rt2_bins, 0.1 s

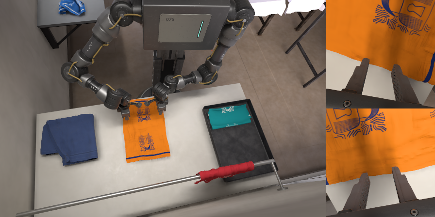R 332 -292 868, 10 1 -99, 98 14 10, 38. L 302 -87 868, 10 1 -99, -98 -14 -10, 38. Base. Camera 824 -180 2089, -40 9 -91, 6 100 7

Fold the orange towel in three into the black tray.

0 129 129 128 128 128 128 166 130 128 128 128 128 128 166 127 128 128
